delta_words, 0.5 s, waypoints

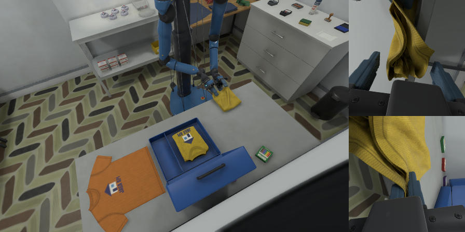R 264 1011 862, 52 46 -72, 19 -88 -43, 10. L 348 1036 934, 26 3 -96, -2 100 3, 94. Base. Camera 1823, -6 83 55, 100 8 0

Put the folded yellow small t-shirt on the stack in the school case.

R right 0 tipaway 0 close 5 L right 19 up 8 near 26 tipaway 4 tipleft 2 B500500500
